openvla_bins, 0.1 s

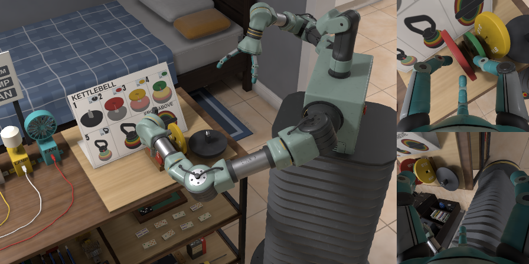R 172 -230 1991, -27 90 34, 96 28 1, 142, tips 0 -94 139, 82 47 139, -81 47 139. L -160 36 1876, -2 21 98, 89 -43 11, 46, tips 0 31 147, 26 -16 147, -27 -16 147. Base. Camera 2202, -4 -76 -65

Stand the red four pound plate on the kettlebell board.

128 128 128 138 125 122 255 128 128 128 128 128 128 128 128 128 126 131 136 128 128 128 83 128 128 128 128 128 128 128 128 128 128 128 128
